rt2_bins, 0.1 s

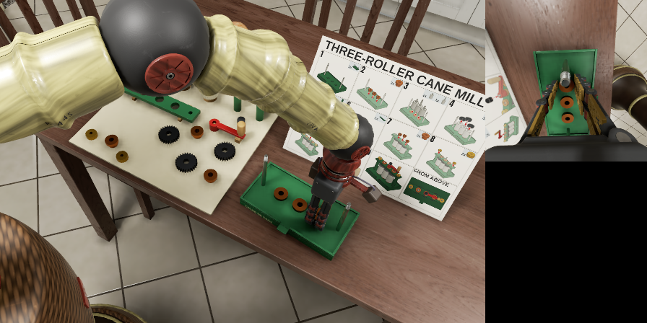R 726 -46 49, -1 0 -100, -88 -48 0, 37. Camera 356 -373 898, 26 51 -82, 90 -44 1

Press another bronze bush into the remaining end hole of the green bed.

0 128 128 128 128 128 128 167
